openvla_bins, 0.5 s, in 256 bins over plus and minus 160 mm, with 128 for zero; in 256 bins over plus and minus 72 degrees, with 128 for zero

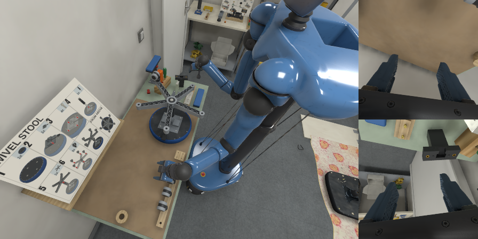R 124 -398 1345, -17 0 99, -98 13 -17, 72. L -113 277 898, -59 22 78, -20 89 -41, 68. Base. Camera 1129, 7 -57 -82

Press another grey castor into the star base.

128 128 128 128 128 128 195 148 235 124 119 123 137 183 128 128 128
